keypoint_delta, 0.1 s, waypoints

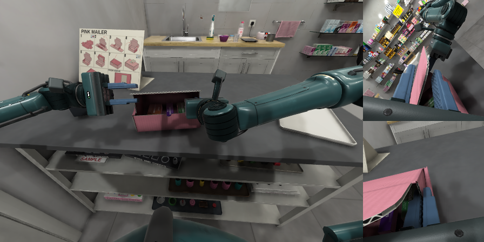R 57 232 397, -9 32 94, 100 1 9, 2. L -131 169 328, 100 -4 1, 4 87 -48, 27. Camera 330, 0 63 78, 100 0 0

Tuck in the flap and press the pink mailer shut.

R500499500505502501496503500 L501500500498477514501524488
